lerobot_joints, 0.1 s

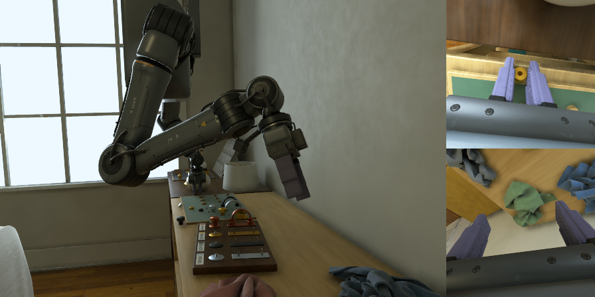R joints -24 5 30 139 0 -99 0, 284 -480 299, 21 -39 -90, 42 86 -27, 94. L joints -18 42 42 39 -40 -36 -95, 105 794 19, -1 24 -97, 100 6 0, 21. Torso joints 575. Base. Camera 87 -1114 448, 9 99 -9, 100 -9 -3
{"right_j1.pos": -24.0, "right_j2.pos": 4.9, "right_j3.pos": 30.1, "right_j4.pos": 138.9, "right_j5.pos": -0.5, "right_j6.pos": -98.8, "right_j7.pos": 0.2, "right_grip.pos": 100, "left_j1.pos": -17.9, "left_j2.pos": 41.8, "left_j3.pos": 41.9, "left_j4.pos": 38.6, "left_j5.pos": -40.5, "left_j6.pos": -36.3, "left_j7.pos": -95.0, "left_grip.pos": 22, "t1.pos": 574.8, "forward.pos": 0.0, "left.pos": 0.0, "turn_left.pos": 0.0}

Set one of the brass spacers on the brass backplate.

{"right_j1.pos": -24.1, "right_j2.pos": 4.9, "right_j3.pos": 30.1, "right_j4.pos": 138.9, "right_j5.pos": -0.5, "right_j6.pos": -98.8, "right_j7.pos": 0.3, "right_grip.pos": 100, "left_j1.pos": -19.7, "left_j2.pos": 41.6, "left_j3.pos": 43.2, "left_j4.pos": 41.4, "left_j5.pos": -42.2, "left_j6.pos": -37.4, "left_j7.pos": -93.2, "left_grip.pos": 0, "t1.pos": 574.9, "forward.pos": 0.0, "left.pos": 0.0, "turn_left.pos": 0.0}
